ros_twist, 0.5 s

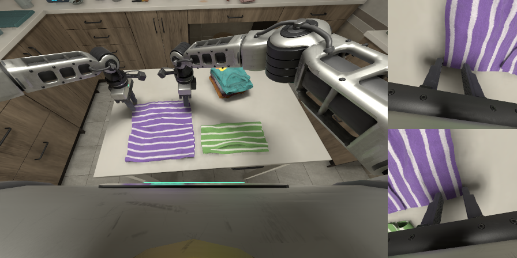R 498 35 874, 0 0 -100, 100 5 0, 36. L 476 271 874, 0 0 -100, -100 -6 0, 36. Base. Head 0 62. Camera 104 0 1333, 47 0 -88, 0 -100 0

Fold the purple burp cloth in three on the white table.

right_twist: {linear: {x: -0.002, y: -0.002, z: -0.019}, angular: {x: 0.00, y: 0.00, z: 0.00}}
right_gripper: {position: 0.036}
left_twist: {linear: {x: -0.006, y: 0.000, z: -0.020}, angular: {x: 0.00, y: 0.00, z: 0.00}}
left_gripper: {position: 0.036}
cmd_vel: {linear: {x: 0.000, y: 0.000}, angular: {z: 0.000}}
head: {pan: 0.00, tilt: 0.00}
